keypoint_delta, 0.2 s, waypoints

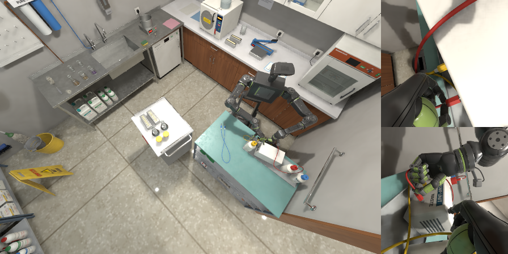R 689 1396 458, -15 77 -62, 78 -29 -55, 73, tips 15 -12 123, 14 108 122, 7 43 74, -10 40 66, -21 39 60. L 794 1462 477, -63 75 17, -71 -66 25, 0, tips 16 -37 106, 19 -53 108, 7 -45 62, -10 -43 56, -22 -42 50. Base. Camera 1513, 0 91 40, 100 -1 0

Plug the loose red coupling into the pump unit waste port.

R501509500508497497486511513t500500500i509485505m500500500r500500499l501500499 L495498493500500498500500498t504485492i503514491r500500500l500500500 B500500500
